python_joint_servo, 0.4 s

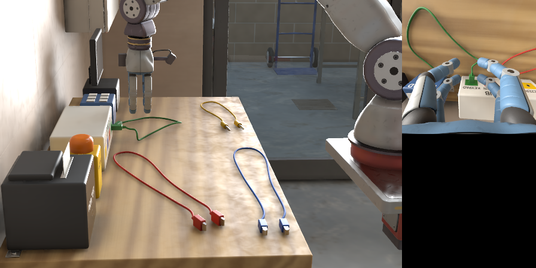R joints 33 41 90 -1 47 -123, 816 -342 93, 2 -3 -100, -2 100 -3, 32, tips 19 -24 147, 18 24 147, -18 24 147, -18 -24 147. Torso joints 387. Base. Camera 846 1181 536, -12 -94 -32, -99 12 1
arm.servo_j([0.570, 0.717, 1.568, -0.024, 0.824, -2.145])
arm.gripper.move(0.032)
arm.move_thumb(0.019, -0.024, 0.147)
arm.move_index(0.018, 0.024, 0.147)
arm.move_middle(-0.018, 0.024, 0.147)
arm.move_ring(-0.018, -0.024, 0.147)
torso.move(0.387)
base.move(0.000, 0.000, 0.000)

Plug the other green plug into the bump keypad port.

arm.servo_j([0.649, 0.688, 1.588, -0.023, 0.840, -2.225])
arm.move_ring(-0.018, -0.024, 0.146)
